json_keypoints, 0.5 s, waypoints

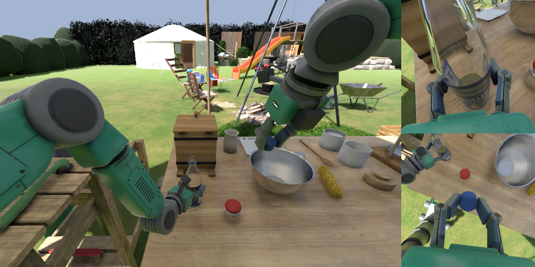R 447 -155 384, 36 8 -93, 22 -97 1, 31. L 609 22 95, 86 -41 -30, -43 -90 0, 64. Base. Head 0 27. Camera 136 -2 567, 89 0 -46, 0 -100 0
{"right": {"points": [403.1, -163.8, 495.3, 441.1, -129.8, 383.7, 452.4, -179.4, 384.1]}, "left": {"points": [505.6, 71.6, 130.2, 590.8, -15.8, 94.7, 627.0, 59.8, 94.6]}, "base": [0.0, 0.0, 0.000], "head": [-0.001, 0.475]}

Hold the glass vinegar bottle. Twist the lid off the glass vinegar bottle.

{"right": {"points": [385.4, -166.7, 500.1, 434.3, -145.8, 390.6, 434.5, -187.2, 390.6]}, "left": {"points": [496.8, 77.1, 174.2, 584.3, -5.8, 139.0, 616.3, 60.9, 139.1]}}
